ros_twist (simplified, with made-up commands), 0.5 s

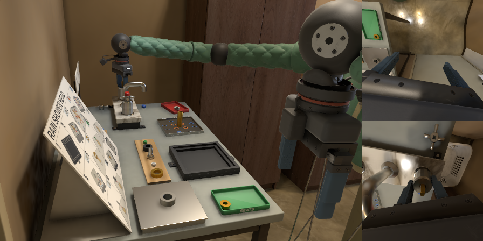R 920 -516 102, 0 0 -100, 56 -83 0, 44. L 560 469 252, 0 0 -100, 0 100 0, 110. Base. Camera 784 811 493, -10 -92 -38, -99 9 5

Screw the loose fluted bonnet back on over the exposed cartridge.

right_twist: {linear: {x: 0.001, y: -0.001, z: -0.002}, angular: {x: 0.00, y: 0.00, z: 0.77}}
right_gripper: {position: 0.069}
left_twist: {linear: {x: 0.001, y: 0.000, z: 0.000}, angular: {x: 0.00, y: 0.00, z: 0.00}}
left_gripper: {position: 0.110}
cmd_vel: {linear: {x: 0.000, y: 0.000}, angular: {z: 0.000}}
